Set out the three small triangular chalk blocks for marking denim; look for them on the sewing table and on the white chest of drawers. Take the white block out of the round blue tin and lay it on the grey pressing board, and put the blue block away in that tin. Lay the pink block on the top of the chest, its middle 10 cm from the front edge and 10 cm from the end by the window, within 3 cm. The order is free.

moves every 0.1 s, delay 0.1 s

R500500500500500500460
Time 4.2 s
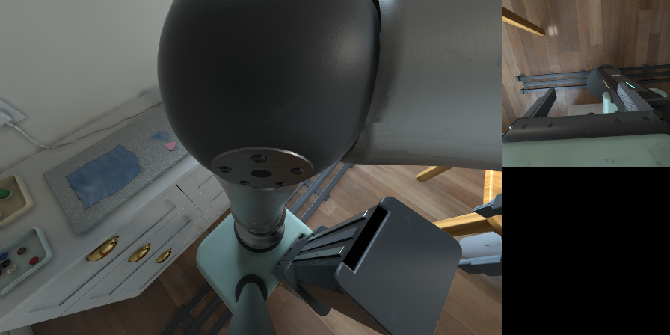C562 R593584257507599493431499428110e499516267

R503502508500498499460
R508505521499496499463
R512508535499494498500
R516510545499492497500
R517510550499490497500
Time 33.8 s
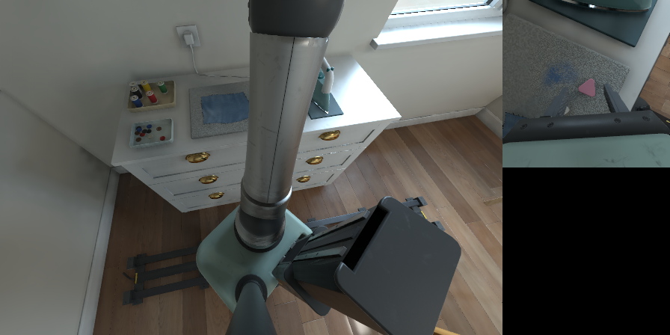C562 R528631393526594522564500423061e509521308

R500501500
R500508501500499501500
R501514501
R502515501500499500500
R501513501
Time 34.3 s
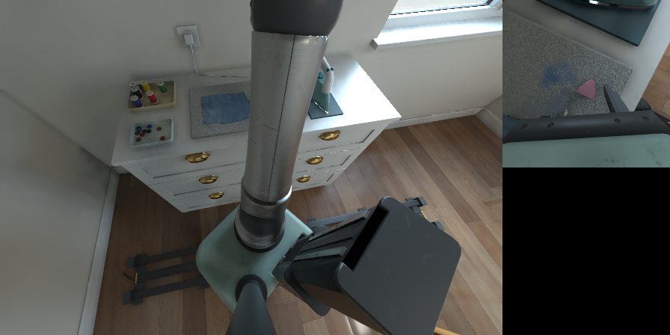C562 R528635394525594522565500424061e510522310

R502510501
R502507502
hold
hold
R500500500500500500460
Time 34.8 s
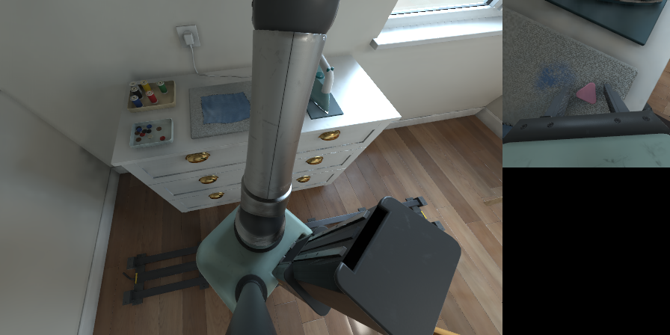C562 R529639394526594522565500424061e510524314

R500501500500500500460
R500501500500500500460
R500501500500500500490
R500501500500500500490
R500501500500500500490
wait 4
R501487500
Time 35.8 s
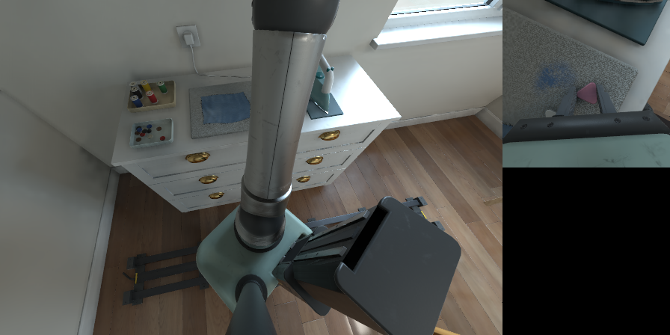C562 R529639394526594522565500424035e510524314

R502472501
R506460501
R510454502
R516451502
R521453503500501500500
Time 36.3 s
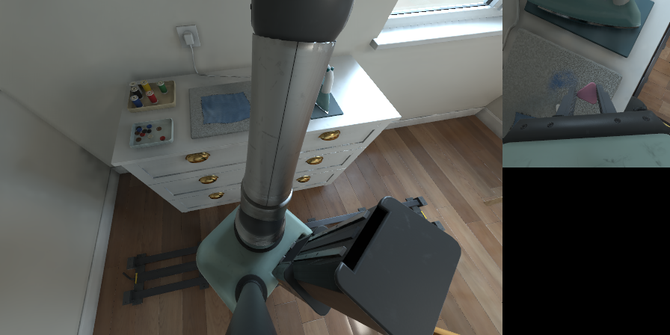C562 R532620395525594522565500424035e510520305

R528458504
R536465506
R543474507
R548482507500501499500
R550490508
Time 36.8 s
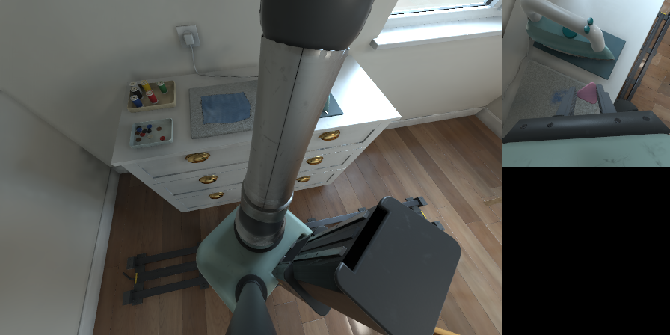C562 R552600398526594522564500423035e512519301

R551495508
R552498508500501500500
R552500508
R552501508501501499500
R552500508
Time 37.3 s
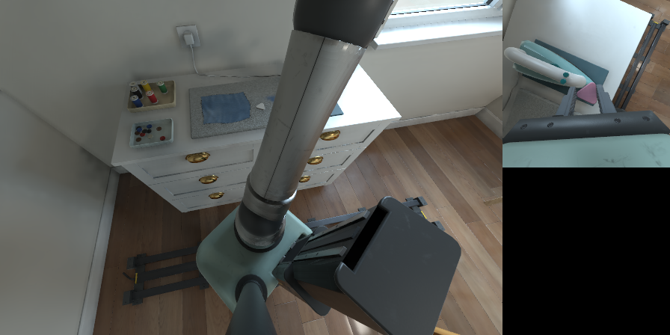C562 R578598402526594521563500422035e523524310

R552501508
R552504508500501500500
R550508508
R549513508
R547520507
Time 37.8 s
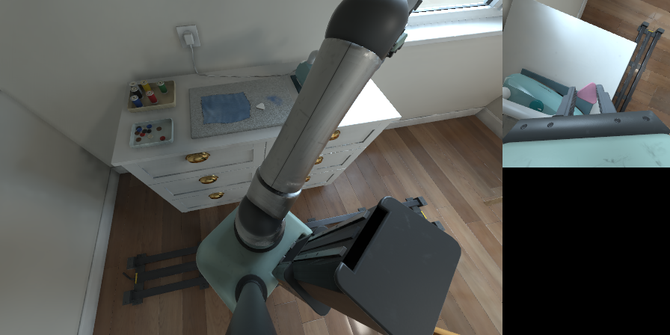C562 R607600406527594521562500422035e538534321

R542528506501501499500
R535536506
R528542505
R522547503
R516548503
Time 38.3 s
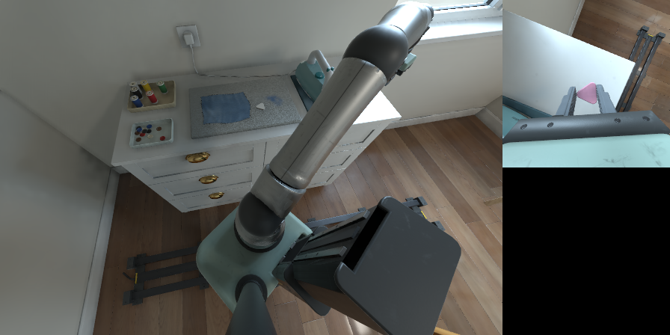C562 R630620409527594521561500421035e553549330

R511545502
R506539501
R502530500e509511501
R500522500e509508498
R500512500e506504498
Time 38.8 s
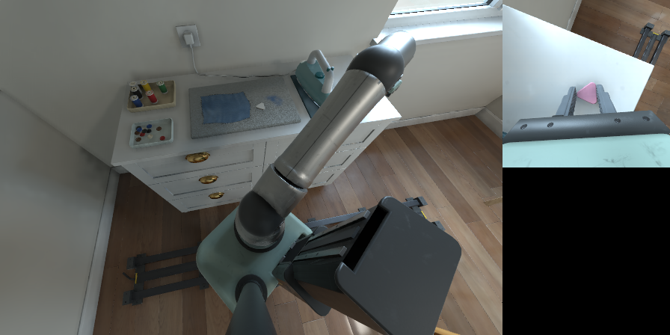C562 R634641410528594521561500421035e560558333

R500506500500501500519
hold
R499501500
hold
hold
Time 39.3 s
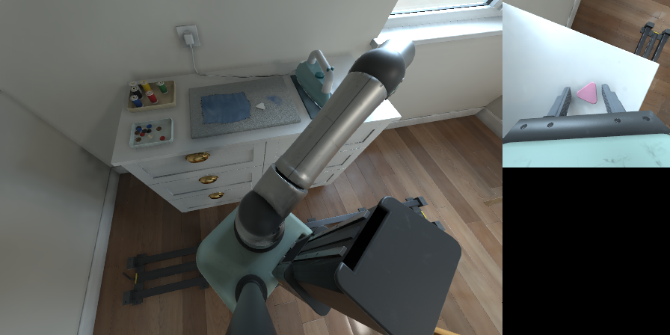C562 R634643410528594521561500421054e561559333

hold
R500488500500500500507
R499474499
R495463495
R491458491
R487457486
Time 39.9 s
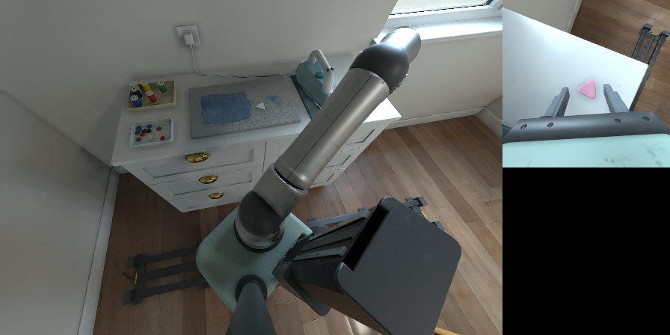C562 R633633409528594521561500421061e559555330

R486461484500500499500
R487469485
R489478488
R494489493
R498496498
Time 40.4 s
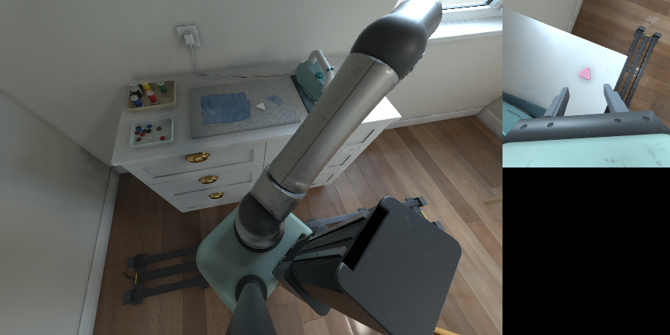C562 R626614402529593522561500421061e551541322

hold
hold
hold
R500501500
hold
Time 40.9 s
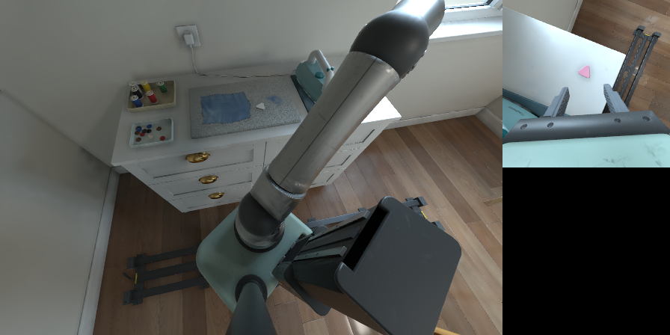C562 R625613401529593522561500421061e550541321

hold
hold
hold
hold
hold
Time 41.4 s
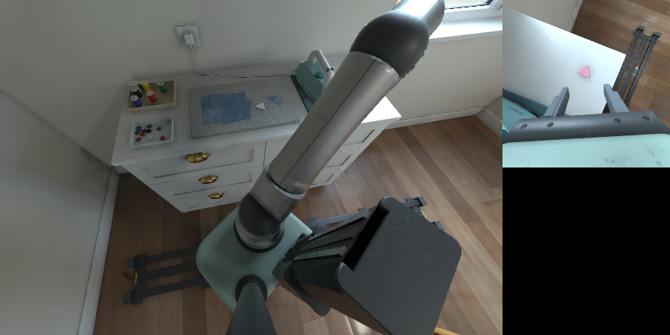C562 R625613401529593522561500421061e550541321

done
